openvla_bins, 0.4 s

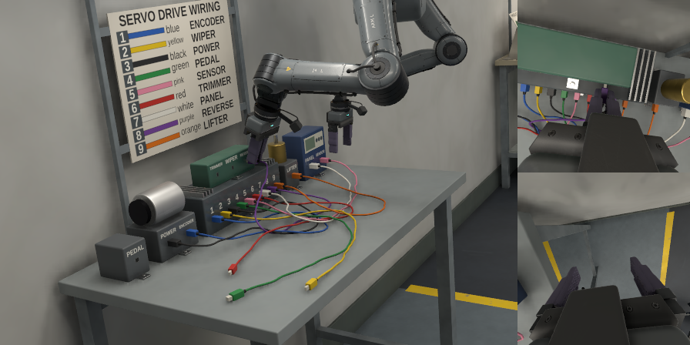R 277 -92 2339, 3 95 31, 54 -27 79, 94. L -12 -41 1846, -23 85 48, 56 -28 78, 11. Base. Camera 1411, -11 -96 -27

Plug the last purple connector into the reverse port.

128 128 128 128 128 128 255 126 128 129 128 128 128 0 128 128 128
